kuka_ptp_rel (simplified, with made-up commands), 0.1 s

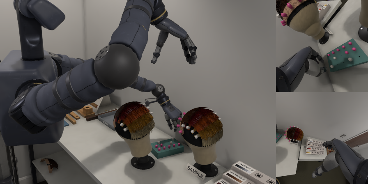R joints 130 40 -84 100 94 -97 60, 487 -148 619, 0 0 -100, 100 0 0, 96, tips 15 -12 123, 21 106 124, 4 106 125, -13 107 122, -28 104 102. L joints 70 39 -93 45 126 -43 -82, 685 320 109, 20 9 -98, -45 89 -1, 6, tips 15 -32 125, 15 -62 126, 7 -43 74, -10 -40 66, -21 -39 59. Torso joints 755. Base. Camera 189 -1001 849, 20 91 -36, 98 -21 3

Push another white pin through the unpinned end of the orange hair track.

L: PTP_REL {A1 -0.83, A2 -0.15, A3 0.22, A4 -0.05, A5 -0.37, A6 1.53, A7 -0.17}
L: GRIP(6.2)
